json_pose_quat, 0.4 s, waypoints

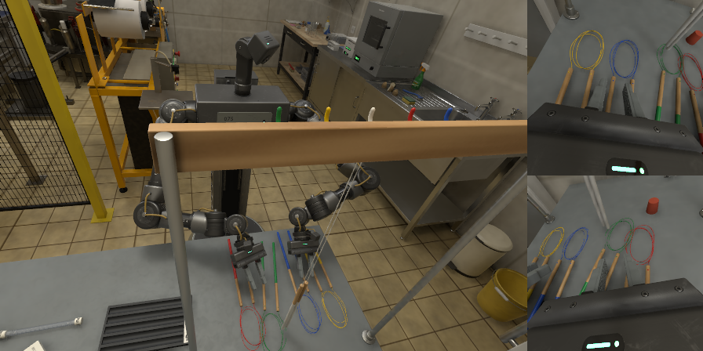R 610 -15 79, 79 25 -56, 30 -95 0, 30. L 592 174 51, 79 -2 -61, -3 -100 0, 29. Base. Camera 1032 -205 922, -73 26 -63, 23 96 12
{"right": {"position": [0.610, -0.015, 0.079], "rotation": [0.071, -0.872, -0.136, -0.465], "gripper": 0.030}, "left": {"position": [0.592, 0.174, 0.051], "rotation": [0.004, 0.897, -0.012, 0.443], "gripper": 0.029}, "base": [0.000, 0.000, 0.000]}

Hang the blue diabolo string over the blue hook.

{"right": {"position": [0.610, -0.015, 0.078]}, "left": {"position": [0.594, 0.176, 0.018], "rotation": [0.004, 0.905, -0.017, 0.424], "gripper": 0.025}}
